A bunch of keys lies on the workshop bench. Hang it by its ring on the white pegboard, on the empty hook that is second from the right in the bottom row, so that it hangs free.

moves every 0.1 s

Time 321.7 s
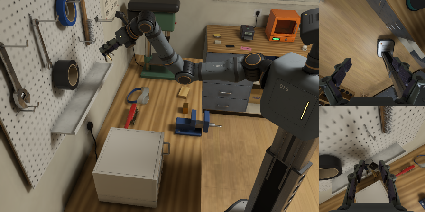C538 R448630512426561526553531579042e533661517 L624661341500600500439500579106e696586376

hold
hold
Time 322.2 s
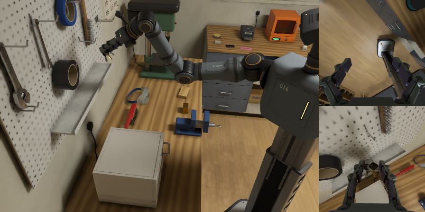C538 R447629513426562526553530579042e533660517 L624661342500600500439500579106e696586376

R491484518
R489481522
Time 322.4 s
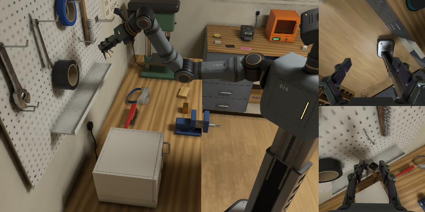C538 R446627515426562526553530579042e532658517 L624661341500600500439500579106e696586376

R488481524
R488484524
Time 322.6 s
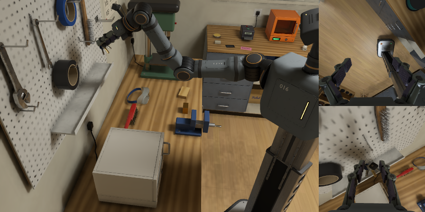C538 R444625518426562526553530579042e532655516 L624661342500600500439500579106e696586376

R488489520
R489494517
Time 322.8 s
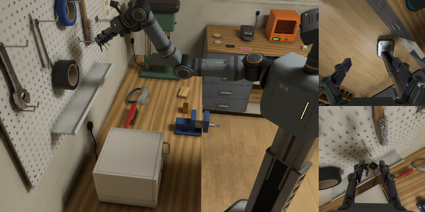C538 R442623522426562526553531579042e531653516 L624661342500600500439500579106e696586376

R491499512
R493503508
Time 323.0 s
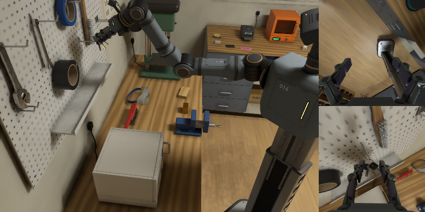C538 R439623525426562526553530579042e531651516 L624661342500600500439500579106e696586376

R494506504
R496508503
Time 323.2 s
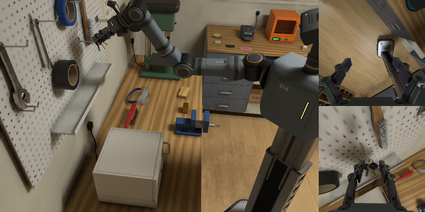C538 R438624525426562526553530579042e531651516 L623661342500600500439500579106e696586376

R496509502501499501500
R497509501501499503500
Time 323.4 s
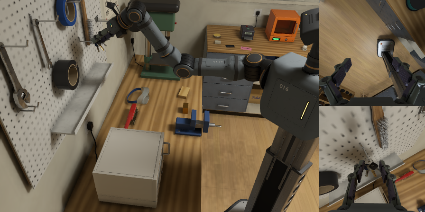C538 R437625526425561526553530579042e532652517 L624661342500600500439500579106e696586376

R497508502502500505500
R497507502502500508500
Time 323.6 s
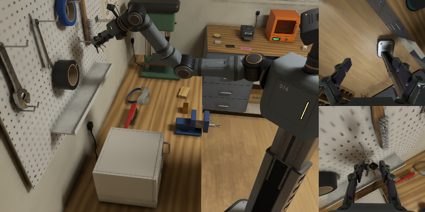C538 R437627526424560527552531580042e532654519 L624661342500600500439500579106e696586376

R496505503503500509500
R494504502503500511500
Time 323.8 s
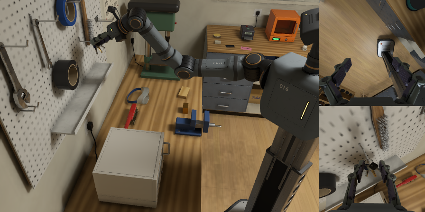C538 R435628526421554528551532580042e533657522 L624661342500600500439500579106e696586376

R493503502504499512500
R491502501504500513500
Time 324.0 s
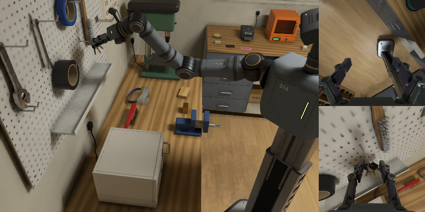C538 R434628526418550529549533580042e535659525 L624661342500600500439500579106e696586376

R490501502505500514500
R490501501505500514500
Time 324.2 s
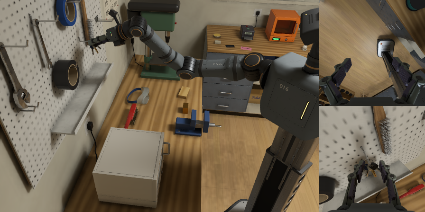C538 R432629527414542530546535582042e536661528 L624661342500600500439500579106e696586376

R491503501505500514500
R493503500504499513500
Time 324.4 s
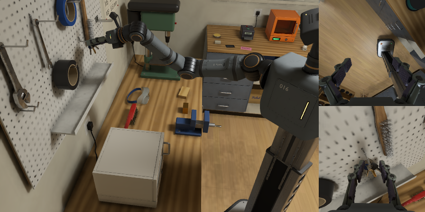C538 R430630527412534532544536582042e538663530 L623661342500600500439500579106e696586376

R496503500503499510500
hold
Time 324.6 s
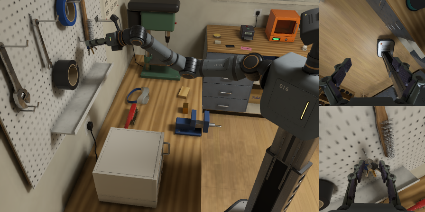C538 R429630527410529532541537583042e539664533 L623661342500600500439500579106e696586376

hold
hold
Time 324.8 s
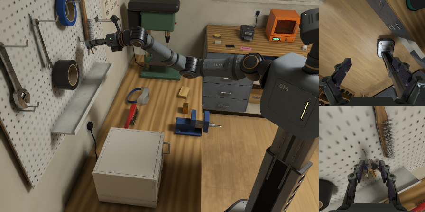C538 R429630527409528532540537584042e540664534 L624661342500600500439500579106e696586376

hold
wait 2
R502498501500500500524
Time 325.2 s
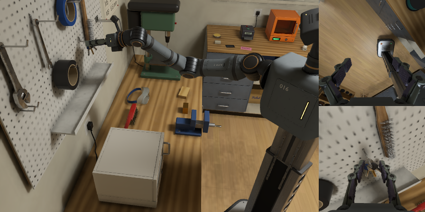C538 R429631527409528532540537584042e540664535 L623661342500600500439500579106e696586376

hold
hold
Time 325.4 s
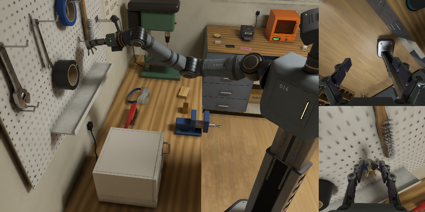C538 R429630527409528531540537584046e540664534 L624661342500600500439500579106e696586376

hold
hold
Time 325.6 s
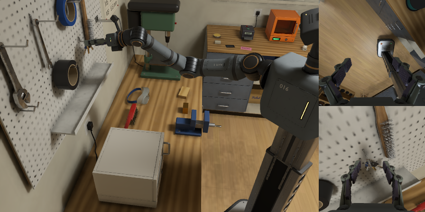C538 R429630527409528531540537584066e540664534 L624661342500600500439500579106e696586376

hold
R506499498500501500500
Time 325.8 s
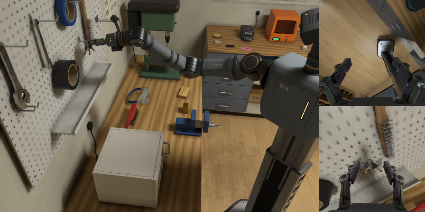C538 R429630527409528531540537584066e540664534 L624661342500600500439500579106e696586376

R513498496
R524497493500502500500
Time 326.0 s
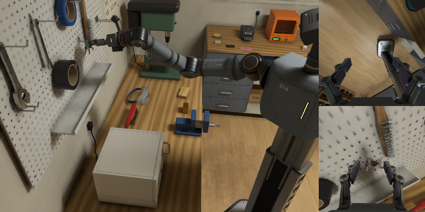C538 R430630526409528532541537583066e540664535 L623661342500600500439500579106e696586376

R536496490500503500500
R546495488500505500500
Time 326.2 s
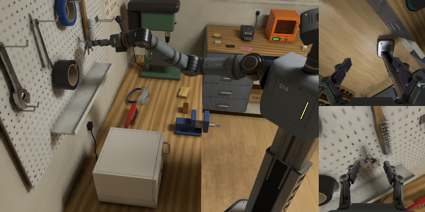C538 R436630524410527534542537583066e542664538 L623661342500600500439500579106e696586376

R553494486500506500500
R552495486500506500500
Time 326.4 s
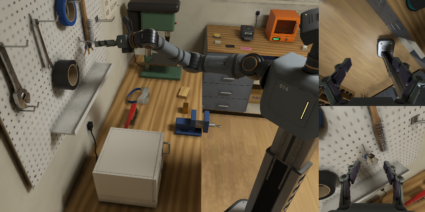C538 R444629522411527537545537581066e544662543 L624661342500600500439500579106e696586376

R547495487500506500500
R535497490500505499500
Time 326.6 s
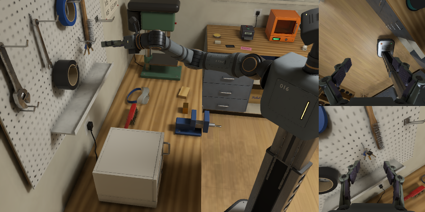C538 R451628520412527539547537580066e546659546 L624661342500600500439500579106e696586376

R522498495
hold
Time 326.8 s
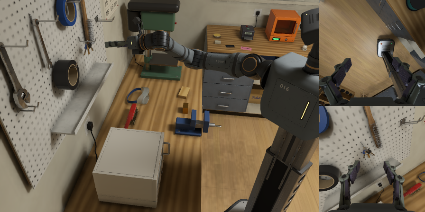C538 R454628519413527541549537579066e546659546 L624661341500600500439500579106e695586376

hold
hold
